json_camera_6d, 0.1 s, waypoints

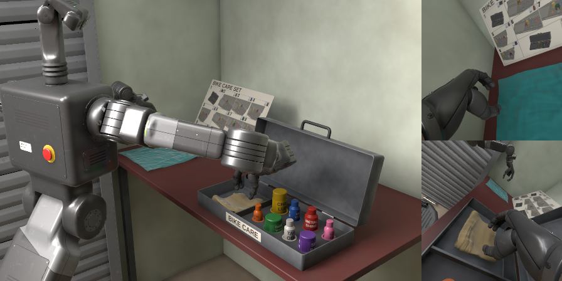R 111 163 1496, -11 85 51, -56 -48 67, 43, tips 15 18 124, 24 76 125, 6 76 126, -10 40 66, -21 39 59. L -266 -67 2011, 14 89 43, -52 43 -74, 45, tips 15 -17 124, 23 -77 125, 7 -78 125, -10 -40 66, -21 -39 59. Base. Camera 736, -2 -94 -34
{"right": {"position": [0.111, 0.163, 1.496], "rotation": [-0.818, 0.212, -0.535, -0.564, -0.480, 0.672], "gripper": 0.043, "thumb": [0.015, 0.018, 0.124], "index": [0.024, 0.076, 0.125], "middle": [0.006, 0.076, 0.126], "ring": [-0.010, 0.040, 0.066], "little": [-0.021, 0.039, 0.059]}, "left": {"position": [-0.266, -0.067, 2.011], "rotation": [0.844, 0.120, -0.522, -0.518, 0.434, -0.737], "gripper": 0.045, "thumb": [0.015, -0.017, 0.124], "index": [0.023, -0.077, 0.125], "middle": [0.007, -0.078, 0.125], "ring": [-0.010, -0.040, 0.066], "little": [-0.021, -0.039, 0.059]}, "base": [0.000, 0.000, 0.000]}

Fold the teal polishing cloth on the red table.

{"right": {"position": [0.095, 0.119, 1.503], "rotation": [-0.860, 0.199, -0.470, -0.505, -0.454, 0.734], "gripper": 0.046, "thumb": [0.015, 0.016, 0.124], "index": [0.024, 0.077, 0.125], "middle": [0.006, 0.078, 0.125], "ring": [-0.010, 0.040, 0.066], "little": [-0.022, 0.039, 0.060]}, "left": {"position": [-0.267, -0.060, 2.015], "rotation": [0.840, 0.123, -0.528, -0.524, 0.434, -0.733], "gripper": 0.046, "thumb": [0.015, -0.016, 0.124], "index": [0.023, -0.077, 0.125], "middle": [0.006, -0.078, 0.125], "ring": [-0.010, -0.040, 0.065], "little": [-0.021, -0.039, 0.059]}, "base": [0.000, 0.000, 0.001]}
